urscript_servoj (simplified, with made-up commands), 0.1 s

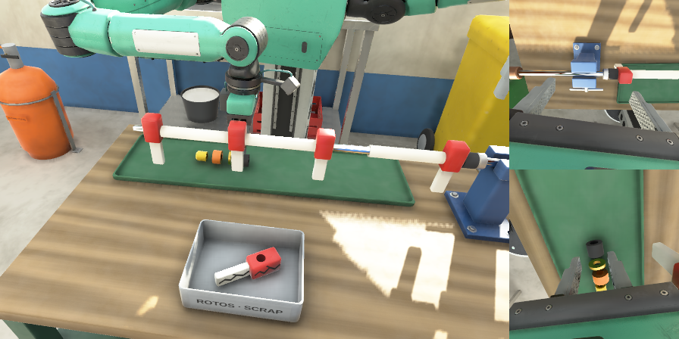R joints 82 19 -87 110 -97 93 -9, 473 12 65, 1 0 -100, 99 16 1, 39. L joints 140 71 -126 102 107 -99 28, 507 474 264, 0 0 -100, 0 -100 0, 110. Torso joints 546. Camera 1035 194 454, -76 -21 -62, -29 96 3
right: servoj([1.4365, 0.3255, -1.5100, 1.9149, -1.6958, 1.6291, -0.1545])
right: rq_move(165)
left: servoj([2.4490, 1.2425, -2.1942, 1.7847, 1.8671, -1.7319, 0.4814])
left: rq_move(0)
set_torso([0.546])

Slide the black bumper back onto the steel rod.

right: servoj([1.4186, 0.3266, -1.5251, 1.9105, -1.7189, 1.6126, -0.1597])
